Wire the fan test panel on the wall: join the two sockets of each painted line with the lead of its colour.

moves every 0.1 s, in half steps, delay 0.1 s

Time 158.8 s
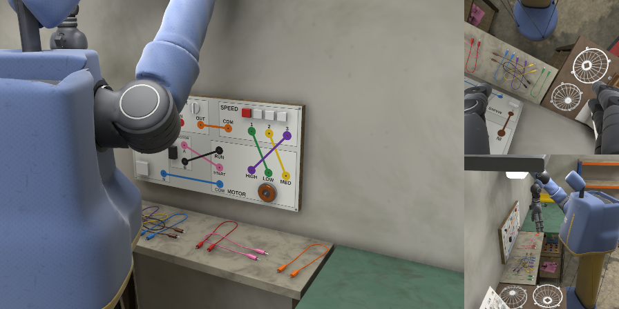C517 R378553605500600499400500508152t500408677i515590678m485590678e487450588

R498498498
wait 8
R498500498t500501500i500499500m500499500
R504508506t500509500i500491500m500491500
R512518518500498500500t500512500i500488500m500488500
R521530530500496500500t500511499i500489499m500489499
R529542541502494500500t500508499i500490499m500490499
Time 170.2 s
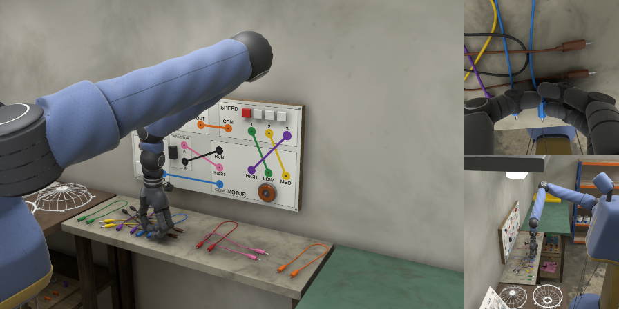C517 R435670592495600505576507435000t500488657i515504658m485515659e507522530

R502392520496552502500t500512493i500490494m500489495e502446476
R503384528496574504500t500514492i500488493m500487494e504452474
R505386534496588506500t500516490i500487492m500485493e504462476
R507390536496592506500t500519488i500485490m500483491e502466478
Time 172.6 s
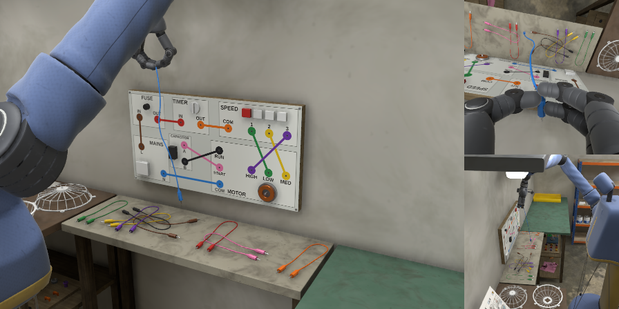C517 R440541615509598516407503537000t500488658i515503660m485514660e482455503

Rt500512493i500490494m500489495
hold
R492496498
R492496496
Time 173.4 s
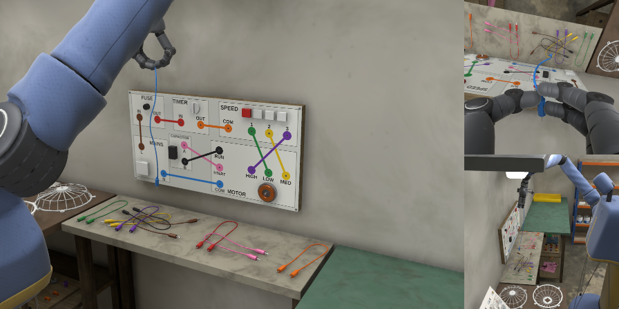C517 R440540614510598516407503537000t500487659i515503660m485514660e482454503

hold
hold
hold
hold
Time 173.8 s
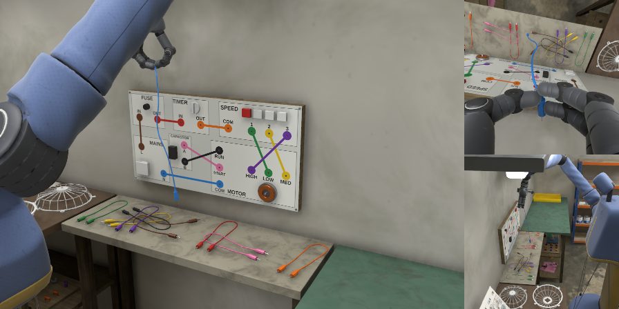C517 R440540614510598516407503537000t500487659i515503660m485514660e482454503

hold
hold
hold
hold
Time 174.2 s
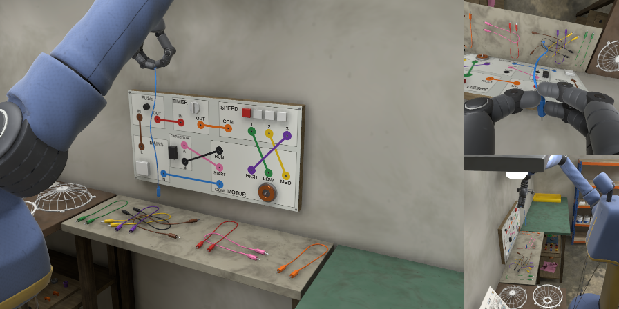C517 R440540614510598516407503537000t500487659i515503660m485514660e482454503

hold
hold
hold
hold
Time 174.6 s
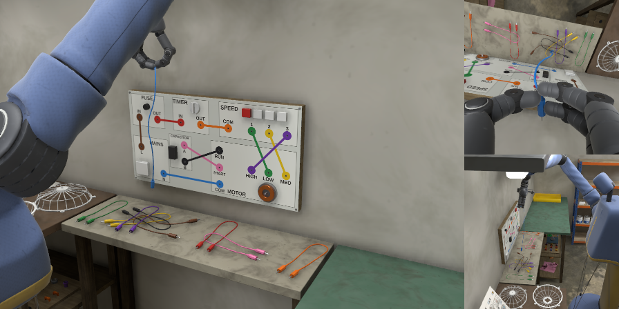C517 R440540614510598516407503537000t500487659i515503660m485514660e482454503

hold
hold
hold
hold
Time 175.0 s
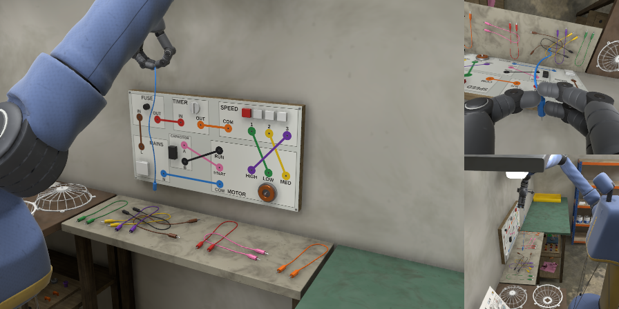C517 R440540614510598516407503537000t500487659i515503660m485514660e482454503

hold
hold
hold
hold
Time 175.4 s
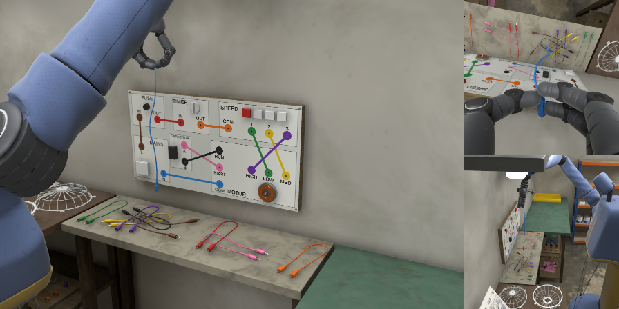C517 R440540614510598516407503537000t500487659i515503660m485514660e482454503

hold
hold
hold
hold
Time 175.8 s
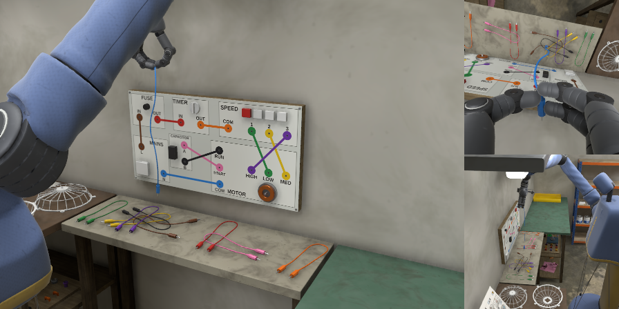C517 R440540614510598516407503537000t500487659i515503660m485514660e482454503

hold
hold
hold
hold
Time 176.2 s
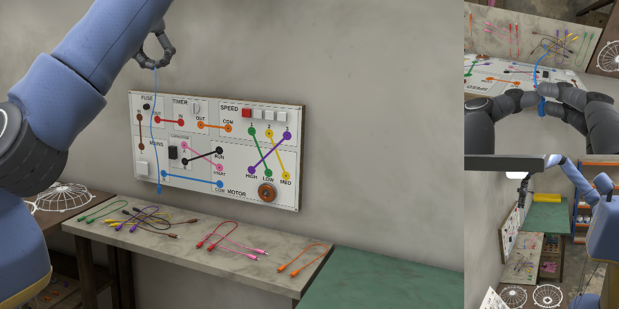C517 R440540614510598516407503537000t500487659i515503660m485514660e482454503

hold
hold
hold
hold
